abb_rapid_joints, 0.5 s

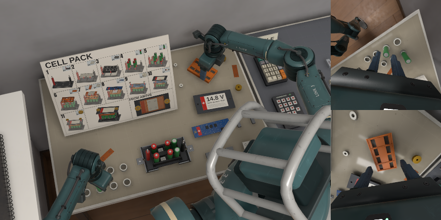R joints 79 24 -104 52 -86 70 1, 591 -220 840, 0 0 -100, 46 -89 0, 78. L joints 61 75 -81 118 75 -78 -12, 357 331 885, -1 0 -100, 84 55 -1, 30. Torso joints 435. Base. Camera -48 318 2144, 39 -21 -90, -46 -89 2
T_ROB_R: MoveAbsJ [79.4,23.9,-104.1,51.9,-86.3,69.8,1.4], vmax, fine, tool0;
T_ROB_R: g_MoveTo 78.0;
T_ROB_L: MoveAbsJ [60.9,74.8,-80.7,118.5,74.8,-77.6,-12.2], vmax, fine, tool0;
T_ROB_L: g_MoveTo 30.3;
Set_torso [435.4];
Set_base [0.0,0.0,0.0];

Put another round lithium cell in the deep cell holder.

T_ROB_L: MoveAbsJ [58.3,73.5,-82.0,116.4,72.2,-74.4,-12.3], vmax, fine, tool0;
Set_base [-0.2,0.0,0.0];
